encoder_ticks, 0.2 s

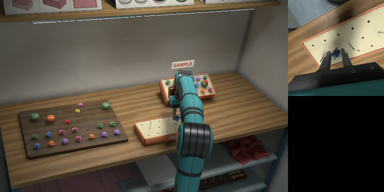R joints 16 5 97 0 78 -16, 687 -175 90, 0 0 -100, -1 100 0, 31. Base. Camera -756 440 1190, 81 -24 -54, -22 -97 10
2225,2110,3148,2047,2933,1865,31,0,0,2048

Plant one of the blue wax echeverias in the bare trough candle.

2225,2111,3153,2047,2928,1865,29,0,0,2048
